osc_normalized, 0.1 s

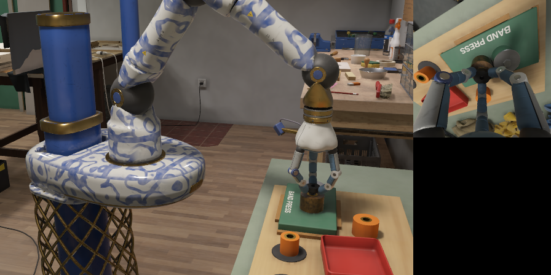R 540 19 92, 1 0 -100, 62 79 1, 25, tips 0 -21 146, 17 11 146, -18 10 146. Base. Camera 805 -899 502, -48 82 -31, 86 50 0

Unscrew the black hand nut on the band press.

[0.000, 0.000, 0.000, -0.002, -0.002, 0.345, 0.86, 0.000, 0.000, 0.000, 0.000, 0.000, 0.000, 0.000, 0.000, 0.000, 0.000, 0.000, 0.000]
